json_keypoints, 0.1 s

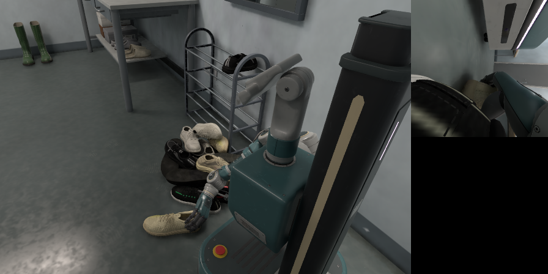R 408 1 32, 38 65 -67, -82 57 9, 68, tips 19 4 125, 22 88 127, 3 87 126, -13 87 123, -29 83 109. Base. Camera -218 517 1057, 60 -57 -57, -68 -73 2
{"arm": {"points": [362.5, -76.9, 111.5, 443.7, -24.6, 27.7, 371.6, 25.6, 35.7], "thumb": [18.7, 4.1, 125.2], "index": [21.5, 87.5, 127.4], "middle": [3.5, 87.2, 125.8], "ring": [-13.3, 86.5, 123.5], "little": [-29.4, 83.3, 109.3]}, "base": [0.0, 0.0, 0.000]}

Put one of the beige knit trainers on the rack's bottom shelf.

{"arm": {"points": [363.6, -77.7, 110.9, 438.7, -21.5, 27.7, 379.0, 20.5, 34.3], "thumb": [20.7, 29.1, 124.2], "index": [21.5, 68.5, 126.4], "middle": [4.5, 70.2, 123.8], "ring": [-12.3, 68.5, 121.5], "little": [-27.4, 75.3, 109.3]}}
